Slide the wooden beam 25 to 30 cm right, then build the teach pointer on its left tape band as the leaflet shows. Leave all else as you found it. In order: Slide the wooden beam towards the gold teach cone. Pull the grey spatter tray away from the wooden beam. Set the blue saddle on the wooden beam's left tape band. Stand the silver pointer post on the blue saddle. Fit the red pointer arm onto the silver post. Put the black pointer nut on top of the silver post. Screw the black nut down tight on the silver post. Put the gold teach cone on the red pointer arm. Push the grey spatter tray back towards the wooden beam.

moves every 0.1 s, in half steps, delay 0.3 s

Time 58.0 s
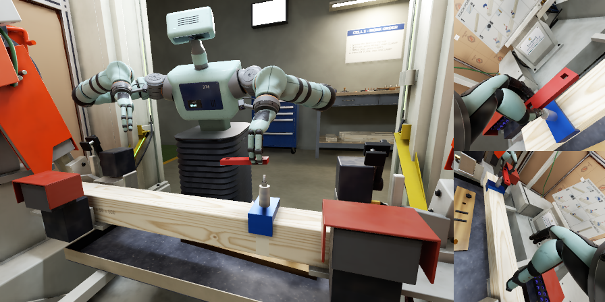C512 R418517440500600500532501405081t513490603i518589604m503590605e349488502 L516533382500600500536500593022t513477604i519443605m503442605e580499453

hold
hold
hold
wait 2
L501512501503500506500
L503528500503500511500
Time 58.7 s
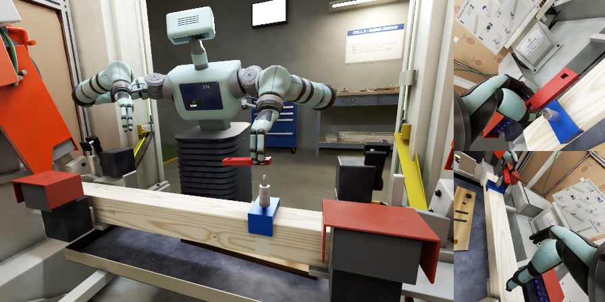C512 R418517440500600500532500405081t513490603i518589604m503590605e349488502 L516534382500600500535500594022t513477604i519443605m503442605e579500453

L503532500502500510500
L501532501501500507500t504474490i498518493
L500530503
L500526503
L500522503
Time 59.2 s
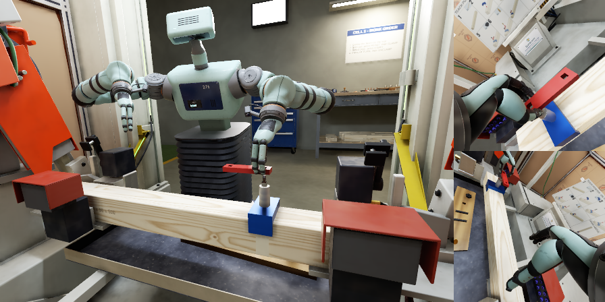C512 R418517440500600500532501405081t513490603i518589604m503590605e349488502 L517541381493600502535500594022t513477604i519443605m503442605e580504455

L500518503
L500510503
hold
hold
Lt502480494i499514496m501505499
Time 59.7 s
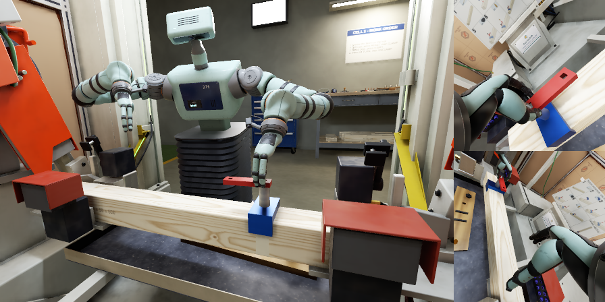C512 R418517440500600500532500405081t513490603i518589604m503590605e349488502 L517547381493600502535501594022t513478604i518443605m503443604e579507457

L499496501t501493499i500505499m500502500
Lt500501500i500499500m500499500
L500494503t500501500i500499500
L500478503t500501500i500498500m500498500
L503462506500496500500t500499500i500500499m500500499
L517450531500474494500t500503500i500497500m500497500
L530450558498454490500t500504500m500496500
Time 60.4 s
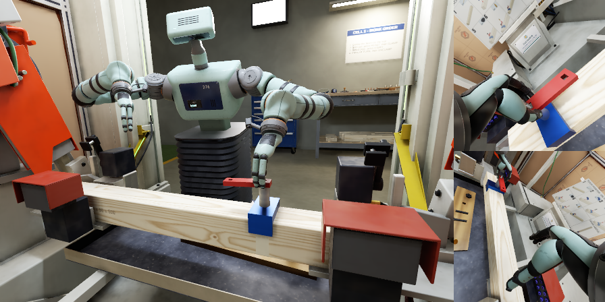C512 R418517440500600500532501405081t513490603i518589604m503590605e349488502 L517547381493600502535500594026t513480604i518441605m503441605e579507457

L540486567498454490500t500509500i500491501m500491501
L545532566500466494500t500510500i500490500m500490501
L544568557501482496500m500493501
L542590549t500505500i500496500
L542602543501504499500i500499500
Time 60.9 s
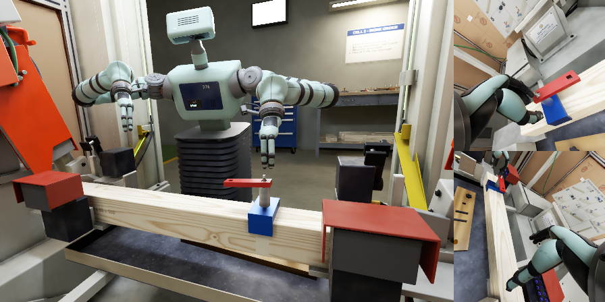C512 R418517440500600500532500405081t513490603i518589604m503590605e349488502 L524540393498600500507501600038t513485604i518435606m503435605e588498463

L540608542499508499500
L539610541499510499500
L539610538500510500500
L533608529500510500500
L526606517500508500500
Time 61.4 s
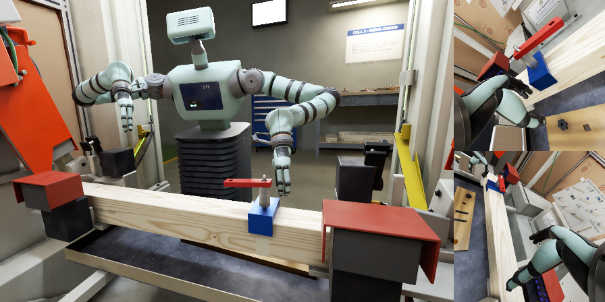C512 R418517440500600500532500405081t513490603i518589604m503590605e349488502 L536567405500600500506500600050t513492604i518429605m503430606e594506477

L510600493
L493590470500502500500
L487562468499502499500
L490532476
L494512489
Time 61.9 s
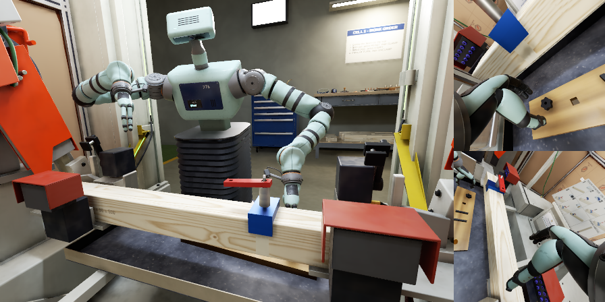C512 R418517440500600500532500405081t513490603i518589604m503590605e349488502 L542597408500600501513499599050t513492604i518429605m503430606e588522481

L497502494
L499498499
hold
hold
hold
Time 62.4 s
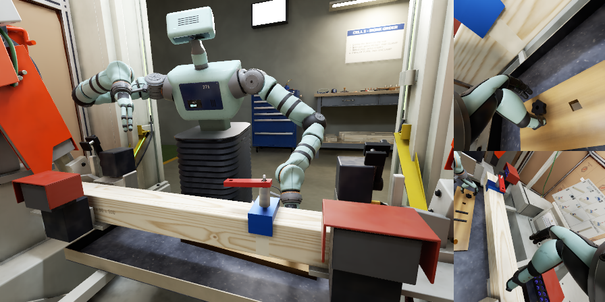C512 R418517440500600500532500405081t513490603i518589604m503590605e349488502 L540605404500600500514500599050t513492604i518429605m503430606e583526479

hold
Le489520514
Le478544534
Le467554543
Le457558544
Le450558543
Le440558539
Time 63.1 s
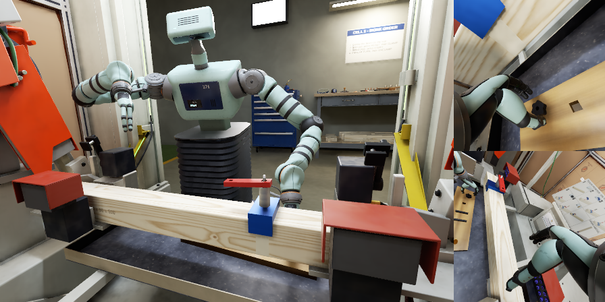C512 R418517440500600500532501405081t513490603i518589604m503590605e349488502 L540605404500600500514500599050t513492604i518429605m503430606e580533485

Le442548530
hold
hold
hold
L503510497500510500500
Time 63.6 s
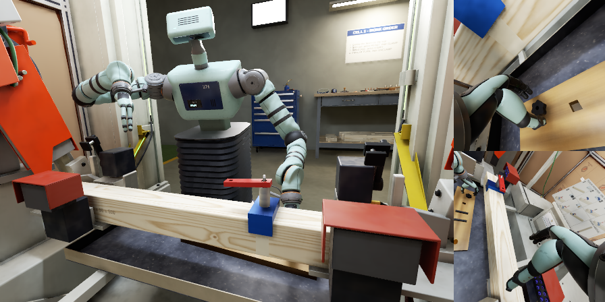C512 R418517440500600500532501405081t513490603i518589604m503590605e349488502 L540605404500600500514500599050t513492604i518429605m503430606e568545495

L506522494500518500500t500497500i500503500m501503500
L507526496500516500500i500502500m501501499
L504524499500510500500t500492500i500505500m500503499
L501514501t500496500m500505500
Lt500492500i500509500m500510500
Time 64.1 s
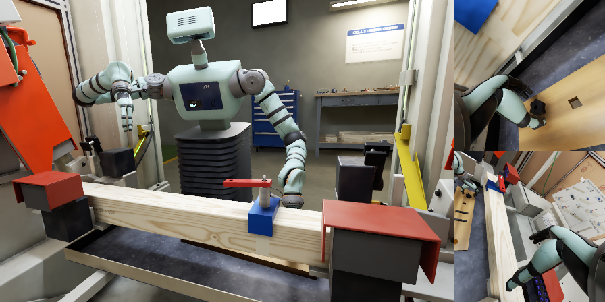C512 R418517440500600500532500405081t513490603i518589604m503590605e349488502 L541609403500600500522500598048t513491605i518431605m503431606e570543491

Lt500498500i500502500m500501500
Lt500491498i500506499m500501499
L500496500t500498500i500504500m500504500
Lt500497500i500505500m500504500
Lt500503500i500499500m500504500
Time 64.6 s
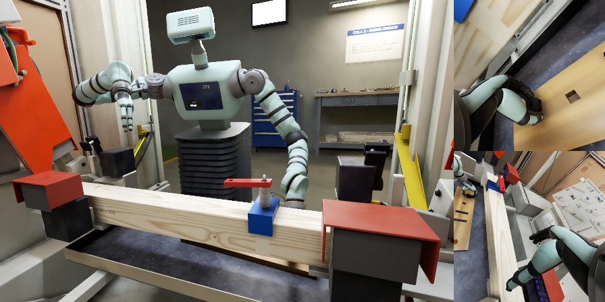C512 R418517440500600500532500405081t513490603i518589604m503590605e349488502 L541612403500600500525500597034t513483605i518438605m504437605e570543491

Lt500497500i500501500m500499500
Lt501490498i500505499m500501500
Lt501483497i500510498m500503499
Lt501485496i500510497m500505498
L499494501t501485496i499512497m500507498
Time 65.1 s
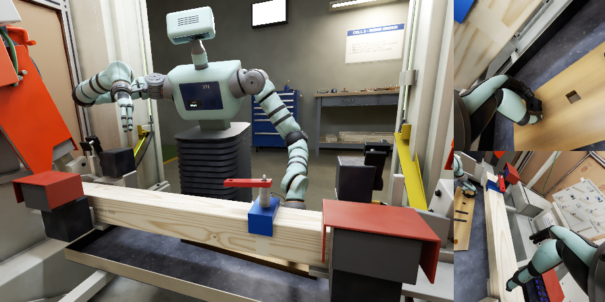C512 R418517440500600500532500405081t513490603i518589604m503590605e349488502 L541612403500600500525500597029t513481604i518441605m504439605e570543491

L499480501
L499462501499498501500
L494432500500484500500
L487406499500466500500
L483388497500454500500
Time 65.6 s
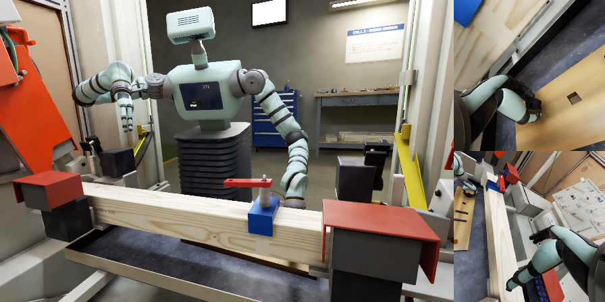C512 R418517440500600500532501405081t513490603i518589604m503590605e349488502 L541608402500600500524500597026t513480604i517442605m503440605e571543491

L482380496500448500500e439532496
L480378495499444499500
L479378496500442497500
L479380496501442499500
L477382492501442499500
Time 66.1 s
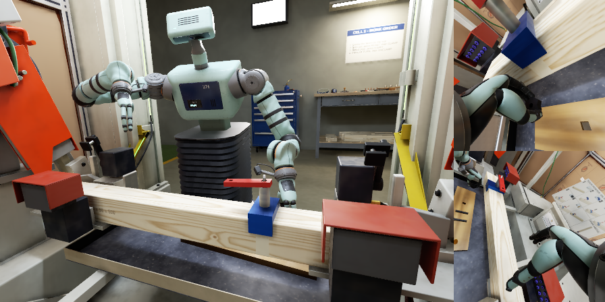C512 R418517440500600500532500405081t513490603i518589604m503590605e349488502 L536579401499600499482501598026t513480604i517442605m503440605e559549493

L474384483501440499500
L470390473501436499500
L463400461501432499500
L457408450503430497500e384416398
L454418438503430497500
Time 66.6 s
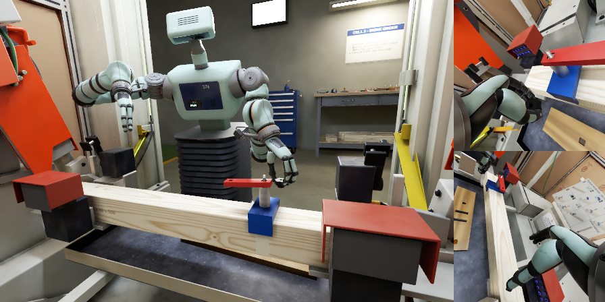C512 R418517440500600500532501405081t513490603i518589604m503590605e350488502 L530548397499600499432500573026t513480604i517442605m503440605e524549474

L454430435500434497500
L464448451499450496500
L476466471497470497500
L490484487497486500500
L501498499
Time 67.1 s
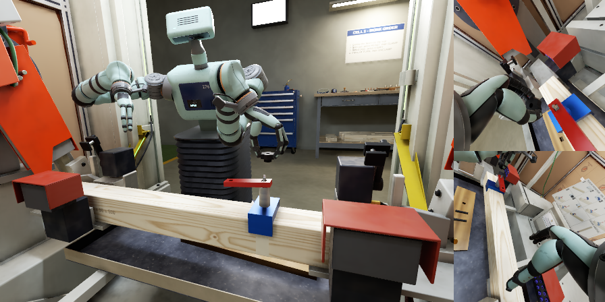C512 R418517440500600500532500405081t513490603i518589604m503590605e349488502 L519529382500600501402500521026t513480604i517442605m503440605e499524451

hold
L503500503
hold
L501498501
hold
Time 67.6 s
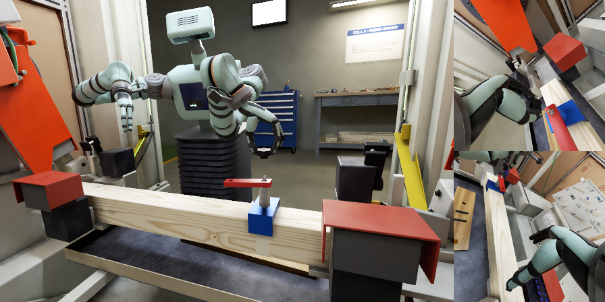C512 R418517440500600500532500405081t513490603i518589604m503590605e349488502 L518528381500600500401500515026t513480604i517442605m503440605e497521450

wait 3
L501514501
L501530499
L501540499t500484496i500510498
L501544499
L500538500
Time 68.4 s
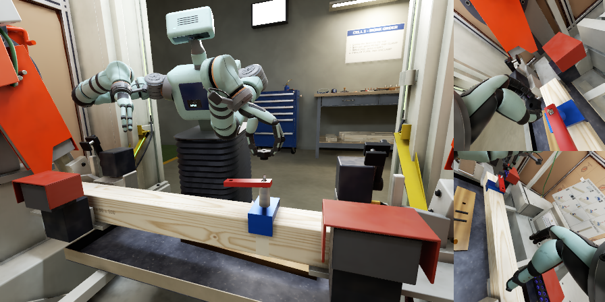C512 R418517440500600500532500405081t513490603i518589604m503590605e349488502 L518531380500600500401500515026t513480604i517442605m503440605e498523451

L501524501e516512501
L501512501
hold
hold
hold
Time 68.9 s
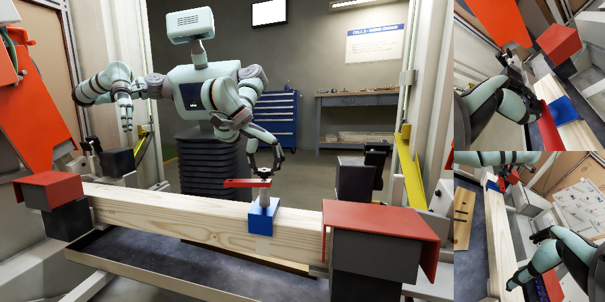C512 R418517440500600500532500405081t513490603i518589604m503590605e349488502 L518541380500600500401500515026t512480604i518442605m503440605e501527452

L501498504500548500500
L501498504500598500500e581566532
L501498504500616500500
L500498506500620500500e612544526
L501498504501620501500
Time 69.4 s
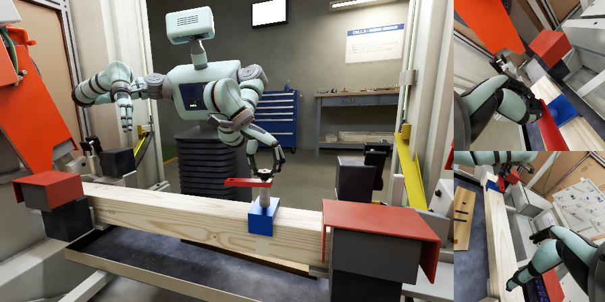C512 R418517440500600500532500405081t513490603i518589604m503590605e349488502 L518541380500600500413501549026t513480604i518442605m503440605e509534456

L501498504501620501500e615510511
L503498506500618503500
L504498504500618503500
L504498504500620503500
L506498503500618503500e544462473
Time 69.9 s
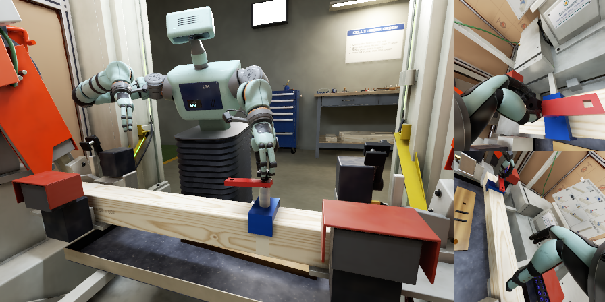C512 R418517440500600500532500405081t513490603i518589604m503590605e349488502 L518541381501600500506500600026t513480604i518442605m503440605e538540460

L504498501500618503500
L504498501499618501500e506442448
L504498501499618501500
L503498500501618501500t500488497i499508498m500503499
L501498499500620500500t500496500i500503500m500501500
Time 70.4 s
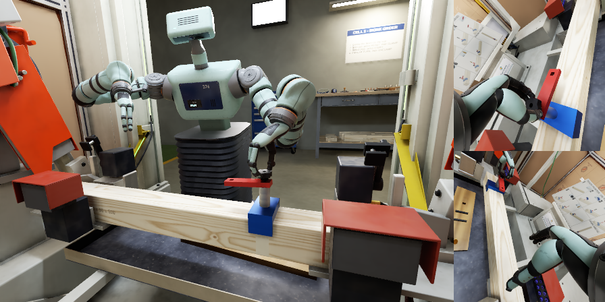C512 R418517440500600500532500405081t513490603i518589604m503590605e349488502 L518541381500600500593500538026t513480604i518442605m503440605e550529452

L503498500499610501500t500501500i500499500m500499500
L503498500499568501500t499501500i500499500m500498500
L501496501500516500500t499501500i500498500m500498500
L499494504501456499500t499502500i500498500m500497500
L499494504499406499500t499504500i500497500m500496500
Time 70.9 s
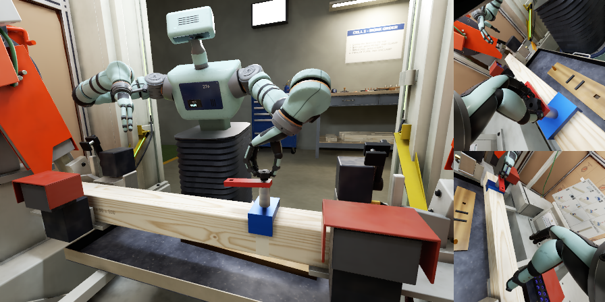C512 R418517440500600500532500405081t513490603i518589604m503590605e350488502 L519541381499600500586501448029t514482605i518440606m503440605e545510438

L499496504497386500500i500497500m500498500
L500496503499382501500i500497500
L499496501499382501500t500501500
L499496501499382501500e510556552
L499496501499382501500
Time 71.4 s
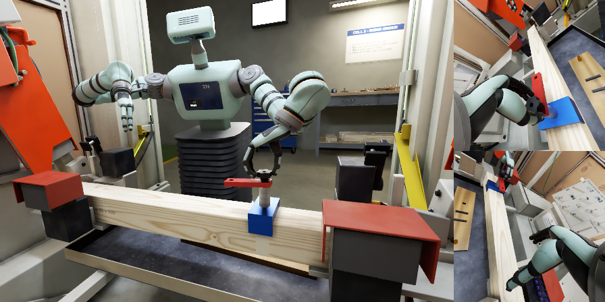C512 R418517440500600500532500405081t513490603i518589604m503590605e349488502 L518541381501600500598499522037t513486605i518436606m503436605e554524450

L497496500499382501500e475538526
L499496499499384501500
L499496499499382501500e426526498
L499496499499382499500
L500494500500382497500
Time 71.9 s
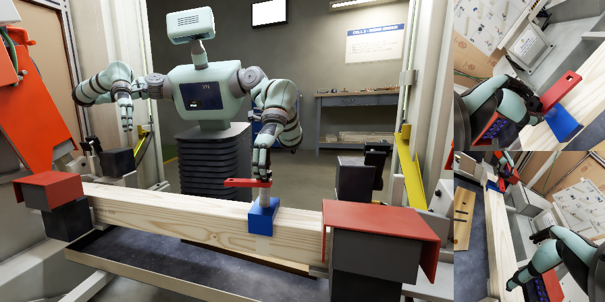C512 R418517440500600500532500405081t513490603i518589604m503590605e349488502 L518542381500600500523500597038t513486605i518435606m503436605e552535460

L500494500500382497500
L499496501500382497500t500497500i500505500m500502501
L499496501501382496500t500494500i500507500m500504501
L497496503501392496500m500505500e396436466
L496496504501434496500t500499500i500502500m500503500
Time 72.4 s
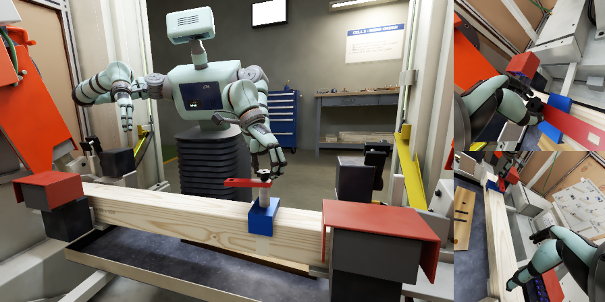C512 R418517440500600500532501405081t513490603i518589604m503590605e349488502 L519542380498600500422499562037t513486605i518436606m503436605e520536456

L499494504501478496500t500496499i500504499m500501499
L500496503t501489498i499508498m500502499
Lt502483496i499511497m501504498
L501496501500508500500t502485496
L501494501499548501500t502484496i499513497m500506499
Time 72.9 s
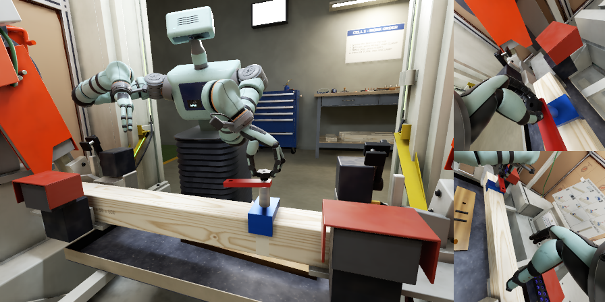C512 R418517440500600500532500405081t513490603i518589604m503590605e349488502 L519541380500600500401500515029t512482604i518442606m503440605e505528452

L501494501499592501500e592554523
L500494503500614500500
L499496504500620500500t500484496e635530520
L499496504500620500500
L500496506501620501500t499486497i500510497m501504499
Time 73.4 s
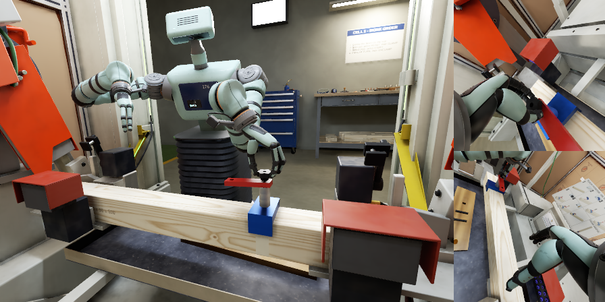C512 R418517440500600500532500405081t513490603i518589604m503590605e349488502 L518541380500600500426500567026t514481604i517442606m503441605e521537456

L500496506500618503500t498487497
L501496504500618503500t498488497i500509497
L501496504500620503500m501503499e559466491
L503496503500618503500
L503496503500618503500t500486497i500510498m500504499e509458462
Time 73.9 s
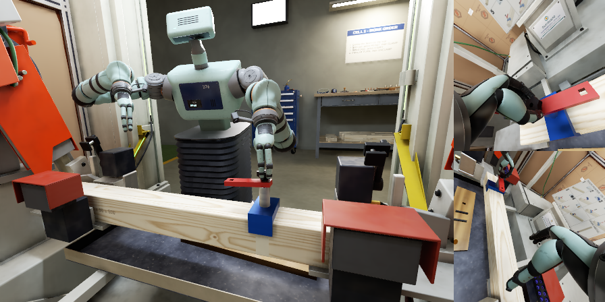C512 R418517440500600500532500405081t513490603i518589604m503590605e349488502 L518542381501600500528500596027t513481604i518442606m503441605e553535459

L503496503501618501500t501484496i500511497m500505498
L503496503501618501500e472438437
L504496501500618503500t501488498i499509498m500504499
L501494501500620503500t500496499i499503499m500501500
L501494501500610500500t500501500i500499500m500499500
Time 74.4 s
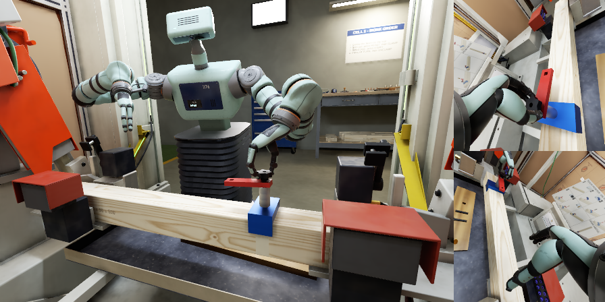C512 R418517440500600500532500405081t513490603i518589604m503590605e349488502 L518542381501600500596499527027t512481604i519443605m503441605e557526453

L501494501500568500500t499501500i500498500m500498500
L501494501500516500500t499502500i500498500m500497500
L500494503499454499500t499502500i500498500m500497500
L499496504500406500500t500504500i500497500m500496500
L499496504500386500500t500503500i500497500
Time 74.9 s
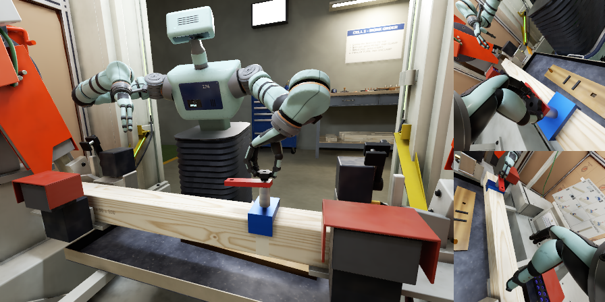C512 R418517440500600501532501405081t513490603i518589604m503590605e350488502 L519542381499600500584501446031t513483604i518440606m503439605e546506437

L500496503500382500500
L499496501499382501500t500501500i500498500
L499496501497382503500t500499500e522548552
L500496500497382503500t500499500m501500500
L499496499499382501500e486532520
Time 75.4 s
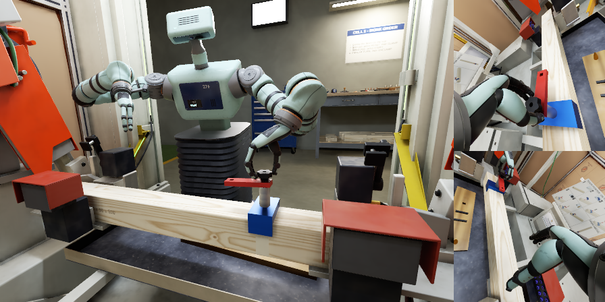C512 R418517440500600500532500405081t513490603i518589604m503590605e349488502 L518542381501600501590499543038t512486604i518436606m503435605e561523453

L497496500499382501500e453536505
L497496500497382500500i499500500e424538492
L499494499499382499500
L499494499499380499500
L500494500499380499500
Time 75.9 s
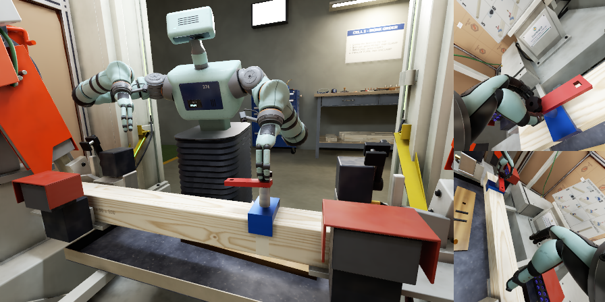C512 R418517440500600500532501405081t513490603i518589604m503590605e349488502 L518542381500600500501500600038t513486604i518436606m504435605e554534459

L500494500500382497500t500497500i500503500m500503500
L499496501501382496500t500495500i500506500m500505500
L499496504501390496500t501500500
L497496506501432496500t500501500i500505500m500505500
L497496503t501496499i500502499m500500499
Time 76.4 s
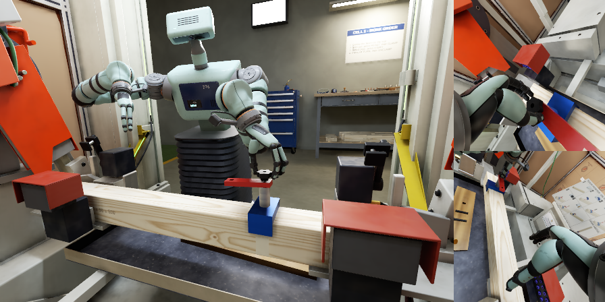C512 R418517440500600500532500405081t513490603i518589604m503590605e349488502 L519542380498600500410498543034t512484605i517438606m504437605e517533453

Lt501489498i500506498m500501499
L501496501499500499500t501487498i500506498m500501499
Lt500492499i500505499m500501500
L500496503t500492499i500507499m500503500
L500496503500508500500t500490498i500508498
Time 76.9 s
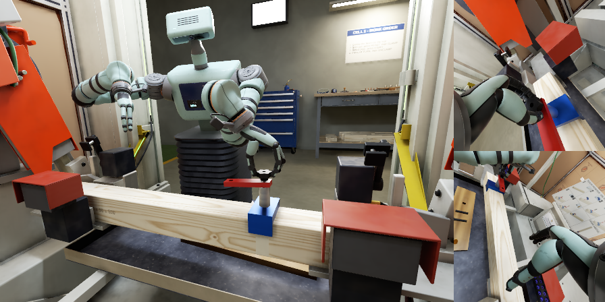C512 R418517440500600500532500405081t513490603i518589604m503590605e349488502 L519542380500600500401500515028t513482604i518442605m504440605e507528451

L501496501500548500500m500503499e558528509
L501496501500594500500t501488498i499509498m500504499
L500496503500614500500t501486497i499510498
L499496504500618500500t501484496i499511497m500505498e652514517
L500496506501620501500i500512497
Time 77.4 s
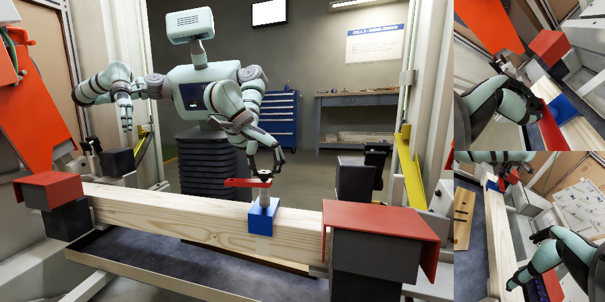C512 R418517440500600500532500405081t513490603i518589604m503590605e349488502 L518542380501600500408501539027t513482604i518442605m504441605e512531452

L500496506503620503500
L501496504500618503500m500505499
L501496504500618503500
L501496504500618503500e549470498
L503496503500618503500
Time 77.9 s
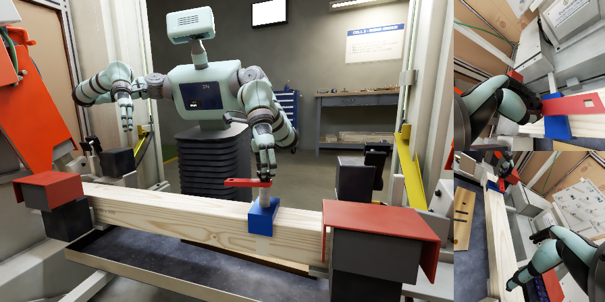C512 R418517440500600500532500405081t513490603i518589604m503590605e349488502 L518542381501600500506500600027t513481604i518442605m503441604e556532458

L504498501500618503500e497466466
L504496501500618503500
L503496503501618501500e461448437
L503496503501618501500t500488498i500509498m500504499
L501496501501618501500t500496499i500503499m500501499
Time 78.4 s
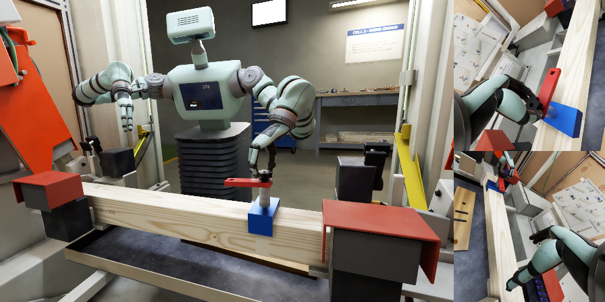C512 R418517440500600500532500405081t513490603i518589604m503590605e349488502 L518542381500600499593500538026t513481604i518442605m503442605e562523453

L503496500500610500500t500501500i500499500m500499500
L501496501499568501500t500501500i500498500m500498500
L500494503500516500500t500502500i500498500m500498500
L500496503500456497500t499502500i500498500m500497500
L499496504499406499500t499503500i500497500m500497500e551568550
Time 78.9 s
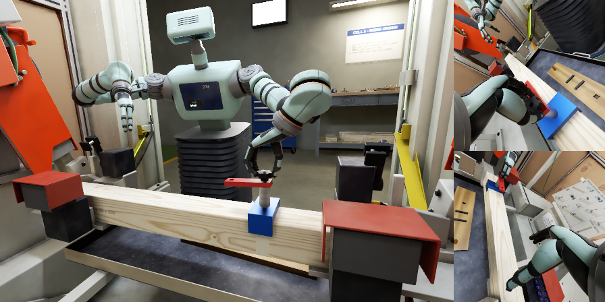C512 R418517440500600500532500405081t513490603i518589604m503590605e349488502 L519542381499600500584501446030t514483604i518440605m503440605e548506437

L500496503499386501500i500496500m500497500
L501496501499382501500e547568566
L499496501499382501500
L499496501499380501500e523546551
L500496500499382501500
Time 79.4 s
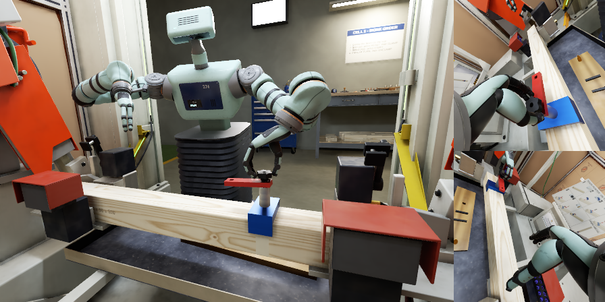C512 R418517440500600500532500405081t513490603i518589604m503590605e349488502 L519542381501600500598499522037t513486604i518436605m503436605e560520450

L497496500499382501500e489530520
L497496500499382501500
L499496499499382501500e438528489
L499494499497382500500
L500494500499380499500
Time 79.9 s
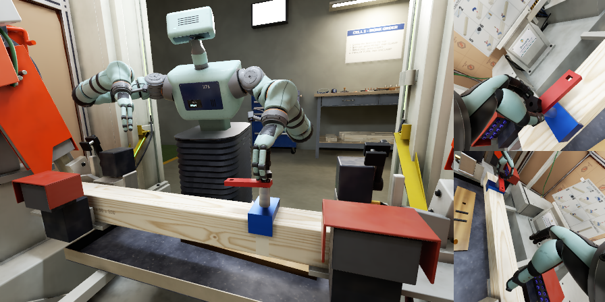C512 R418517440500600500532501405081t513490603i518589604m503590605e349488502 L518542381500600501523499597038t513486604i518435605m503436605e561529458

L501494499500380497500
L500494500500382497500t500496500i500503500m500502501
L499494501500382497500t500494500i500505500m500504501
L499496504501390496500i500505500m500504500
L496498504503432494500t501500500i500505500m500505500
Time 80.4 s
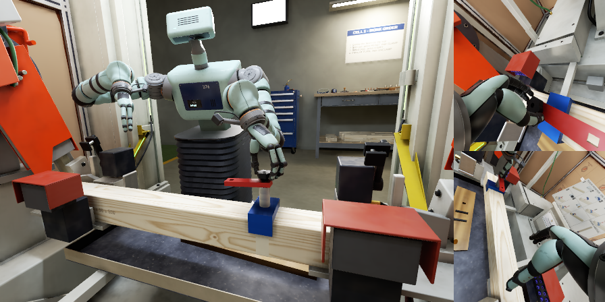C512 R418517440500600500532501405081t513490603i518589604m503590605e350488502 L519542380498600500422498563037t513486604i518436605m503436605e528535454

Lt500496499i500502499m500501499
L500498503500496497500t501490498i499505498m500502499
Lt501483496i499508498m500503499
hold
L501496501500508500500t501485497i500510498m501505499
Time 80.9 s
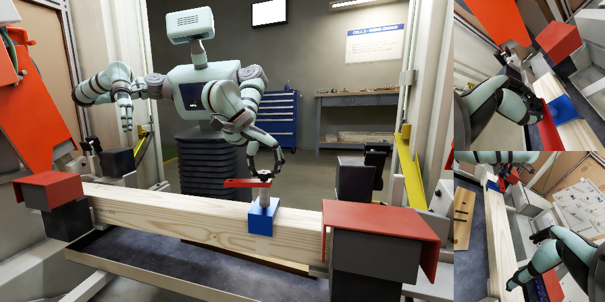C512 R418517440500600500532500405081t513490603i518589604m503590605e349488502 L519542380500600501401500515030t512483604i518441605m503440605e509528451

L501494501499550501500i500511497m501506498
L501494501499594501500
L501496504500614500500t501485496m500506498
L500496506500618500500e654512517
L499496504500620500500
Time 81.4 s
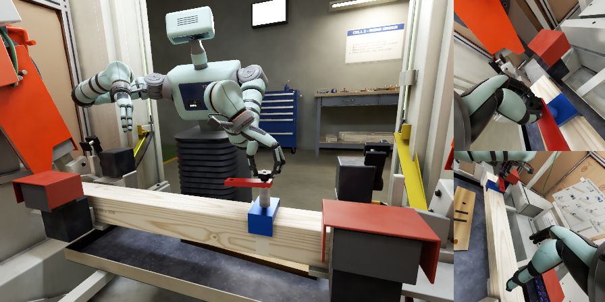C512 R418517440500600500532500405081t513490603i518589604m503590605e349488502 L518542380500600500413500549027t513481604i518441605m503441605e520534453

L500496506501620501500
L501496504500618503500
L501496504500618503500e578470512
L501496504500618503500
L503496503500618503500e518470484
